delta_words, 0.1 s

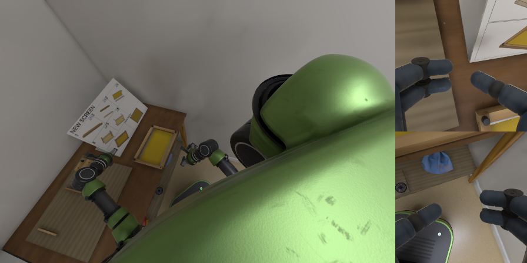R -69 777 262, -37 82 44, 54 -20 82, 40, tips 0 -29 130, 12 28 130, -12 28 131. L -514 760 223, -36 87 35, 49 -15 86, 19, tips 0 19 129, 12 -17 130, -12 -18 131. Base. Head -37 62. Camera 1653, 0 88 47, 100 0 0

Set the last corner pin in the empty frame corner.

R open 1t500500500i500500500m500500500 L left 60 up 3 near 32 tipaway 4 ccw 6 tipleft 1 close 1t500500500i500500500m500500500 B500500500
